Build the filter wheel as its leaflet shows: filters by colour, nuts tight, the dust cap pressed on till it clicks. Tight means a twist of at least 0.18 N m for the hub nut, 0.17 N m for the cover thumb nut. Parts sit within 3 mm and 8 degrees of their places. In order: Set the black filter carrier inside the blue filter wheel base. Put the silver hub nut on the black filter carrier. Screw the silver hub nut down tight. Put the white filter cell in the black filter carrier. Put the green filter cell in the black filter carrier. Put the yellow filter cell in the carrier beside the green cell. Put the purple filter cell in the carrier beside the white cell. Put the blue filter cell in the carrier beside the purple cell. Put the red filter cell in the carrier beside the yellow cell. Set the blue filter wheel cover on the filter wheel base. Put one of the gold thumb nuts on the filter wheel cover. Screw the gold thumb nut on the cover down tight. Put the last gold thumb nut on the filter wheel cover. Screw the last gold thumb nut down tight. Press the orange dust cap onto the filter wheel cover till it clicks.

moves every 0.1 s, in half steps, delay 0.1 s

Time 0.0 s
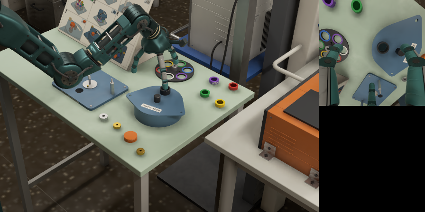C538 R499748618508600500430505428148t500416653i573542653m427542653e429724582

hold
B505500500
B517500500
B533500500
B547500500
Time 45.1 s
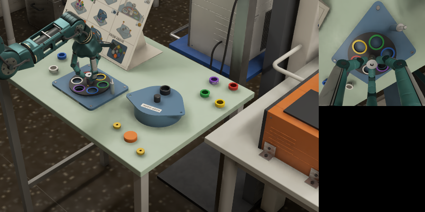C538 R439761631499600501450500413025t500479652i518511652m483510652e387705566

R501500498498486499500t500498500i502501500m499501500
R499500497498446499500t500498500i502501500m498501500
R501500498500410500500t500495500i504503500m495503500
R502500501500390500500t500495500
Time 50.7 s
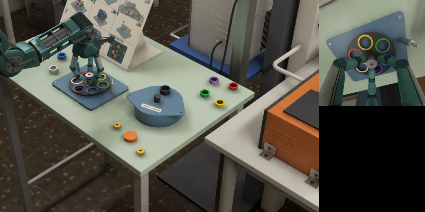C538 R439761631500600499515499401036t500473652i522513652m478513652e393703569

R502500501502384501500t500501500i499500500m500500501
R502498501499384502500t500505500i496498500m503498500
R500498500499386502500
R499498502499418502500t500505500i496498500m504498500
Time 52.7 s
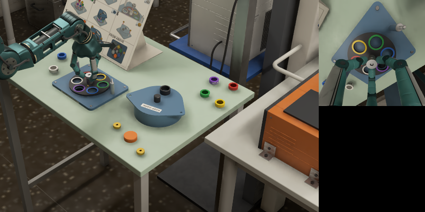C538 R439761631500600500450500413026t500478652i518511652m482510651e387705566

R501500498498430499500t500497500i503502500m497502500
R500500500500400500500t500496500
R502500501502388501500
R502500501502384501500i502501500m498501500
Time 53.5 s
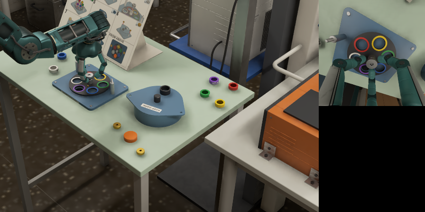C538 R439761631501600500581500441031t500476653i520512653m479512652e404695577

R499498502499454502500t500505500i496498500m504498500
Rt500505498i494497498m505497498
Rt500501500i499500500m502499500
R501500498500526500500t500504498i496497498m504498498
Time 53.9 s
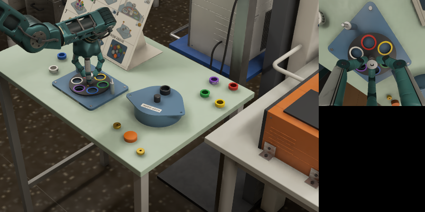C538 R439761631500600500591500459025t500480653i518510653m482510652e407692580

R501500498500570500500t500508497i490494495m509495496
R499500497500602500500t500511495i487492493m512493494
R499500497500614500500t500510496i489493495m510494495
R499500497500616500500i490494495
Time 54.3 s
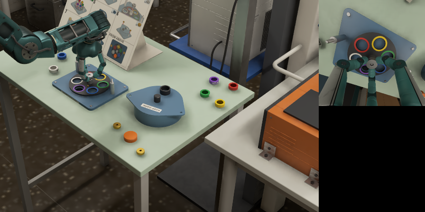C538 R439761631499600499550500413022t500480652i517510652m483510652e399699572

R499500497501618498500t500509496m509495496
R499500497499616497500m508495496
R499498497499614497500t500508497i491494496
R500498500501592498500t500505498i495497498m504497498
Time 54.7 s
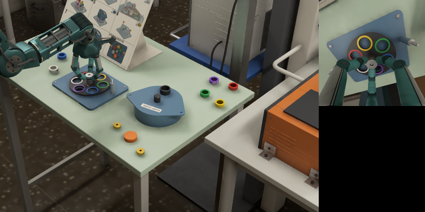C538 R439761631499600499470499405022t500480652i517510652m483510652e388705567

R500498500501548498500t500501500i499500500m501500500
R501500498501514498500t500499500i501500500m499500500
R501500498t500498500i501501500m499501500
R499500497500480500500t500498499i502501499m498501499
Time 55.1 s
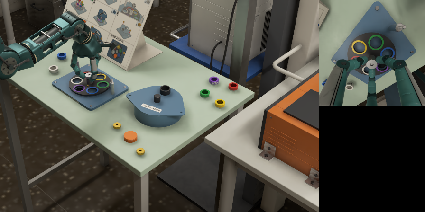C538 R439761631500600500450500413026t500478653i518510653m482511652e386705566

R498500499498438499500t500498500i502501500
R500500500500404500500t500494500i505503500m495503500
R502500501500388500500t500494500
R502500501502384501500t500496500
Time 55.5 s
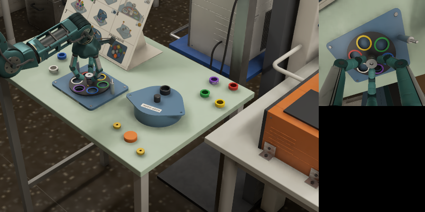C538 R438761631500600499506499400036t500473653i522513652m478513652e392703568

R502500501501384503500t500499500
R502500501499384502500t500505500i496498500m503498501
R502498501500384500500
R499498502501402503500t500505500m504498500
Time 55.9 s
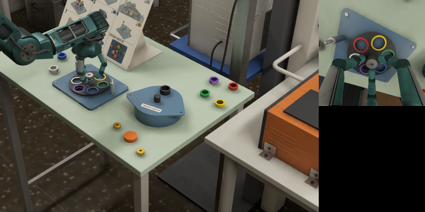C538 R439761631501600500578499438033t500475653i521512652m479512653e403696576

R499498502499444502500t500505500i496498500m505497500
Rt500502499i498499499m503498499
Rt500507497i491495496m510494496
Rt500510495i487492493m513492493
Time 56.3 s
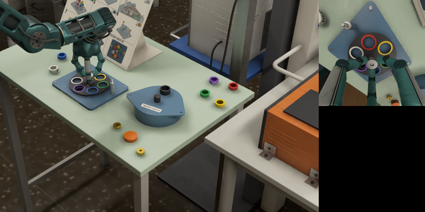C538 R439761631500600500591500459025t500479652i518511652m483510652e407692580

R500500500500518500500t500506498i490494496m509495496
R500500500500560500500t500508497i488493494m511494494
R501498498500598500500
R501498498500614500500m512493494
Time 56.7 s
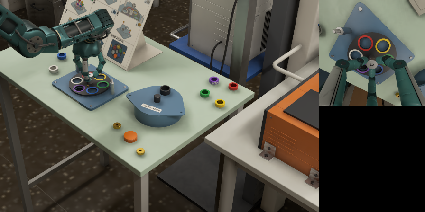C538 R439761631500600499570500428022t500480652i517510652m484509652e402697575

R501500498501616498500t500510496i487492493m513493493
R501500498501616498500t500511495i486492492m514492492
R499498497501616498500i485491492
R499498497501614498500
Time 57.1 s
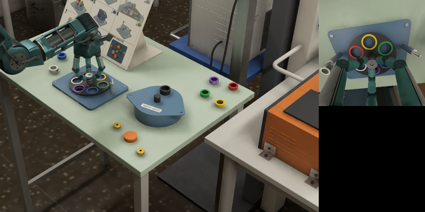C538 R439761631499600500493499400022t500480652i517510651m484509652e391704567

R500498500501598498500t500507497i490494495m509495495
R500498500501556498500t500502499i498499499m502499499
Rt500499500i501500500m499500500
R501500498498502499500t500498500i501501500m499501500
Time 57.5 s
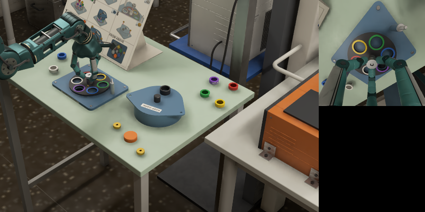C538 R439761631500600501451500413024t500479652i518510652m483510652e387705566

R501500498498488499500t500498500i501501500m499501500
R501500498498448499500t500498500i502501500m498501500
R501500498500410500500t500496500i504502500m495503500
R500500500502390501500t500495500i504502500
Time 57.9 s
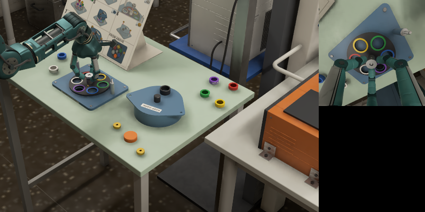C538 R439761631500600499482499402030t500476652i520512652m480511652e389705567

R502500501502384501500
R502500501500382500500i502501500
R502500501499384502500t500503501i498499501m502499501
R499500502499384502500t500507501i497498501m503498501
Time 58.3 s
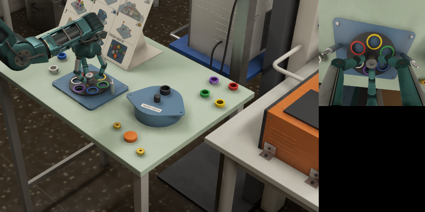C538 R439761631501600500561499421037t500473652i523513652m477513652e400698573

R499498502499396502500t500504500m504498500
R500498500499436502500t500506500i495497500m505497500
R500498500499476502500t500503499i496497498m505497498
Rt500509497i489494495m511494495
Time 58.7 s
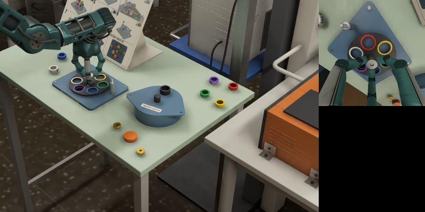C538 R439761631500600500591500459025t500479653i519511653m482510653e407692580

R500500500500512500500t500503499i496498499m503498499
R501500498500552500500t500505498i492496497m506496498
R501498498500592500500t500508497i489494495m510494496
R499500497500612500500t500507497i492495496m508495496
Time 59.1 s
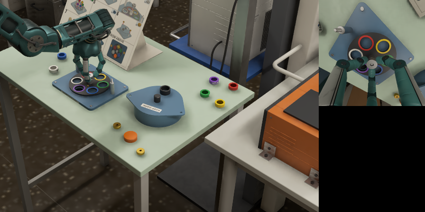C538 R439761631499600500573500431023t500480652i517510652m483510652e403696576

R499500497501616498500
R499500497501618498500
R500500500500618500500t500508497i491495496m508495496
R500500500500614500500i492495496m507496497
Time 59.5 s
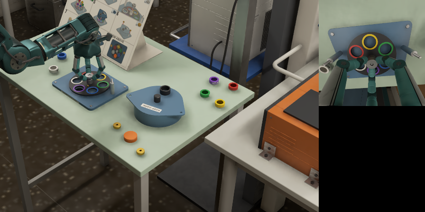C538 R439761631499600500498499400023t500480652i517510652m484509652e391704568

R500498500499604497500t500506497i494496497m506497497
R500498500501566496500t500502499i498499499m502499499
R501500498501526498500t500499500i501500500m500500499
Rt500498500i501501500m499500500
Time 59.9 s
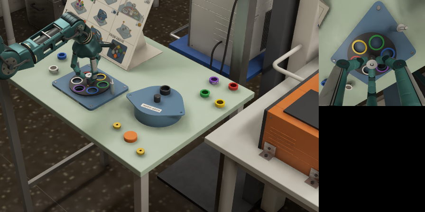C538 R439761631499600500450500413024t500479652i518510652m483510652e387705566

R501500498498492499500t500498500i502501500m499501500
R500500500498456499500t500498500i502501500m498501500
R500500500500416500500t500495500i505503500m495503500
R500500500502392501500t500495500m495503500
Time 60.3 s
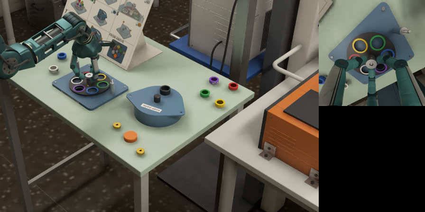C538 R438761631500600499478499402030t500476653i520512652m480511652e389705567

R502500501502386501500
R502498501502384501500t500499500
R502498501500384500500t500503500i498499500m502499500
R502500501500384500500t500505500i496498500m504498500
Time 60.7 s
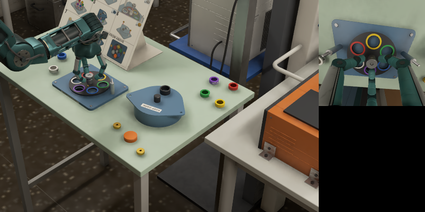C538 R439761631501600500557499418037t500473653i523513652m477513652e399699573

R502500501499390502500t500505500
R499498502499426502500t500505500i496498500m504498500
R499498502499470502500t500505500i496498500m504498500
Rt500505498i494497498m505497498
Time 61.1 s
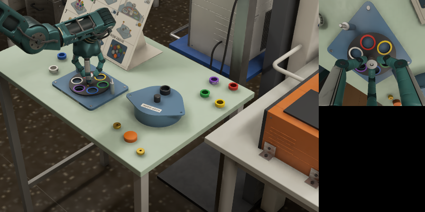C538 R439761631500600500591500459026t500479653i519511653m481511652e407692580

R501498498500506500500t500509496i488493494m512493494
R501500498500542500500
R501500498500586500500m509495495
R501498498500610500500t500509496m510494495
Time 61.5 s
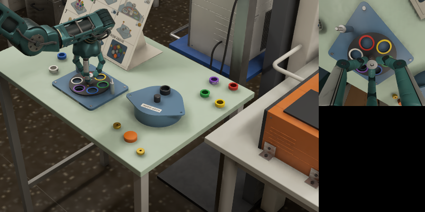C538 R439762631500600499575500434022t500480652i517510652m483510651e403696576

R501498498500616500500i488493494m511494494
R501498498501616498500t500510496
R499498497501616498500
R499498497501614498500
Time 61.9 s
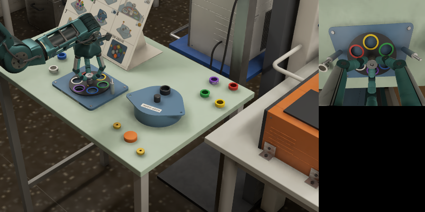C538 R439762631499600500502500400022t500480652i517510652m484509651e392703568

R499498497501610498500t500509496i490494495m509494496
R500498500501576498500t500504498i496497498m504498498
Rt500499500i501500500m499500500
hold
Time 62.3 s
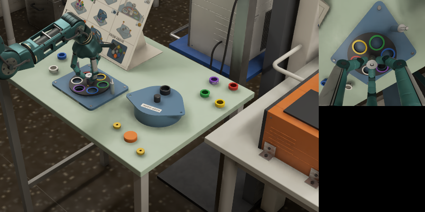C538 R439761631499600501450500413024t500480652i518510652m483510652e387705566

R501500498498498499500t500498500i501501500m499501500
R501500498498464499500t500498500i502501500m498501500
R501500498498422499500t500495500i504502500m496502500
R501500498500396500500t500494500i504502500m496503500
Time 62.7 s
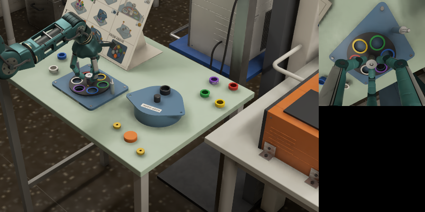C538 R439761631500600499475499403030t500476653i520512652m480511652e389705567

R502500501502386501500
R502500501502384501500t500498500i502501501m497501501
R501498503501384503500t500501500i500500501m500500501
R501498503499384502500t500505500i496498500m503498500
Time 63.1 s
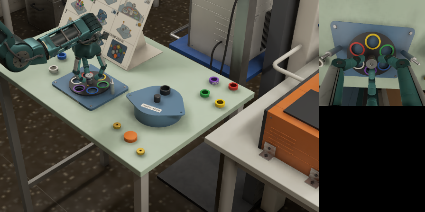C538 R439762631500600500554500416038t500472652i523513653m477513652e399699572

R502500501500386500500t500505500i495497500m504498500
R500500500499418502500t500505500i495497500m504497500
R498498499499462502500t500505500i496498500m504498500
Rt500503499i496498498m504498499
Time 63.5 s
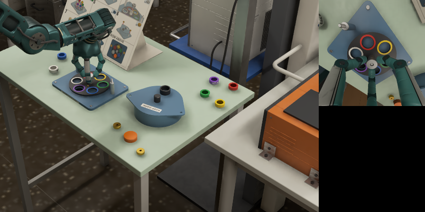C538 R439761631500600500591500459026t500478653i518511653m481511652e407692580

Rt500508496i489494494m510494495
R500500500500502500500t500506497i490494495m508496496
R500500500500534500500i490494495
R500498500500578500500t500507497i488493494m508495496
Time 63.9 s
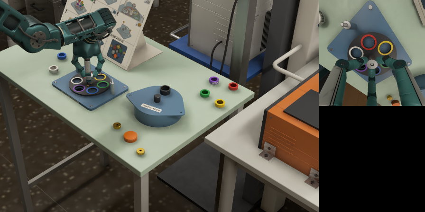C538 R439762631500600500588500452023t500480652i517510652m483510652e406693579

R501498498500608500500
R499498497500616500500t500508497i488493494m510494495
R499498497501616498500t500510496i486492493m512493494
R498498499501616498500t500511495i485491492m513492493
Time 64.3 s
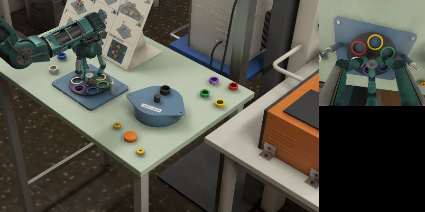C538 R439762631499600499527500404022t500480652i517510652m484509651e395702570

R500498500501614498500
R501498498501612498500t500510495i486492492m512493493
R500498500501584498500t500505498i493496497m506497497
R500498500501540498500t500500501i501500500m500500501
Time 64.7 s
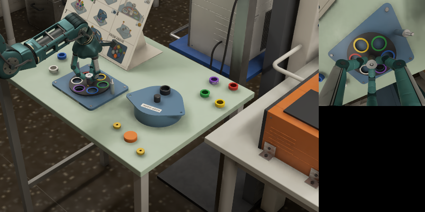C538 R439762631499600500454500411022t500480652i517510652m484509651e387705566

Rt500499500m499500500
Rt500498500i501501500m499501500
R501500498498474499500t500498499i502501499m499501499
R501502498498432499500t500497500i503502500m498501500
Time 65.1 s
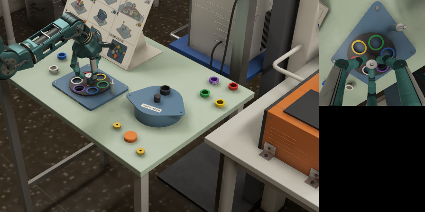C538 R439761631500600500456500410027t500477652i519511652m482510652e387705566

R501502498500402500500t500496500i505503500m495503500
R500500500502390501500t500496500
R502498501502386501500
R502498501500384500500
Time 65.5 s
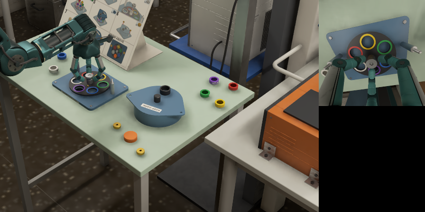C538 R439762631500600500529500404037t500473652i523513652m477513652e395702570

R502500501499384502500t500504500i496498500m503498500
R501500503499384502500
R499498502499406502500
R499498502499448502500t500504500i496498500m503498500
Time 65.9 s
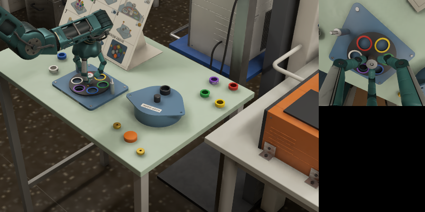C538 R439762631500600500588500453030t500476652i520512652m480512652e406693579

Rt500504500i496498500m503498500
hold
R499500497500522500500t500503499i495497498m505497498
R501500498500566500500t500509496i487492493m512493494
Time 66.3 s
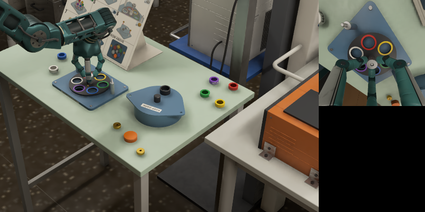C538 R439761631500600500589500455025t500479652i518510653m482510652e406692580

R501500498500602500500t500513493i482490489m517490490
R499500497500614500500t500512494i484491491m515492492
R499498497501616498500t500511495i485491492
R498498499501616498500t500512494i485491491
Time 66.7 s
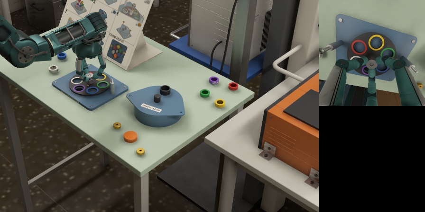C538 R439762631499600499533500406022t500480651i516509651m484509651e396701570

R498498499501616498500i484491491m515491492
R499498497501614498500
R500498500501596498500t500507497i490494495m509495496
R500498500501554498500t500502499i498499499m502499499
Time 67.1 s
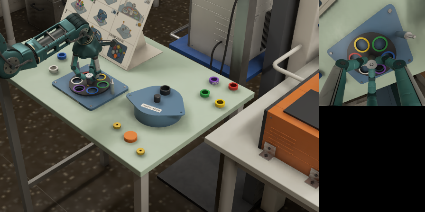C538 R439762631499600500457499410022t500480651i516509651m484509651e387705566

Rt500499500i501500500m499500500
Rt500499500i501501500m499501500
R500500500500484500500t500498500i502501500m499501500
R501500498498444499500t500498500i502501500m498501500
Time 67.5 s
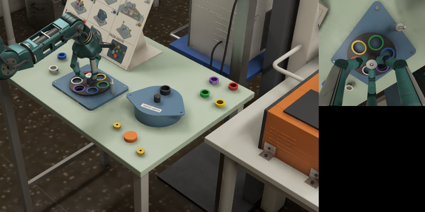C538 R439762631499600500453500412026t500478652i519511652m482510652e387705566

R501500498498410499500t500496500i503502500m497502500
R500500500500392500500
R502500501502386501500
R504498501502384501500i502501500m498501500
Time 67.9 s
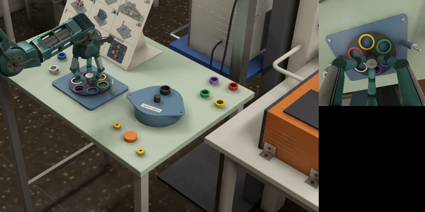C538 R439762631500600499523499403033t500474652i521512652m479512652e394702569

R502498501501384503500t500502501i498499501m502499501
R500500500499384502500t500507501i497498501m503498501
R499500502499396502500t500509500i496498500
R499498502499436502500t500505500i495497500m505497500
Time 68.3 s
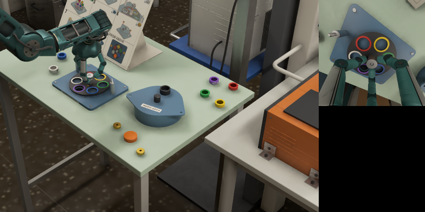C538 R439762631500600500586500450027t500479653i519511653m481511653e405693579

Rt500499500i495497500m505497500
Rt500505498i494497497m506496497
R501500498500512500500t500514494i485491491m515491491
R501500498500550500500t500521490i477486485m523487485
